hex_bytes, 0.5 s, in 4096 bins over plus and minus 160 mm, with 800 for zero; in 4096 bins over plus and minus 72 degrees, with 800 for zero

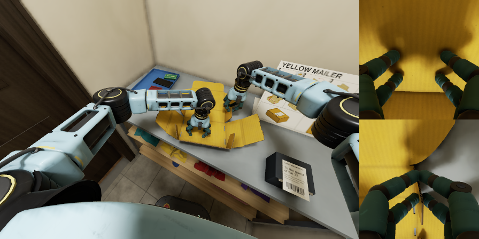R 273 467 451, 2 100 9, 98 0 -20, 0, tips 19 -6 130, 19 6 131, -19 9 131, -19 -6 131. L 91 522 331, 0 100 0, 99 0 -16, 52, tips 18 35 132, 19 -33 131, -19 -32 131, -19 32 131. Base. Head 14 52. Camera 1360, 0 79 62, 100 0 0

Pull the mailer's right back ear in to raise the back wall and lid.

6D37CC76E800800800FFF80079682980089F84D80089985080076184E8008008008008008008CF8017C87F880080D80680080E7FA800800800800800800800800
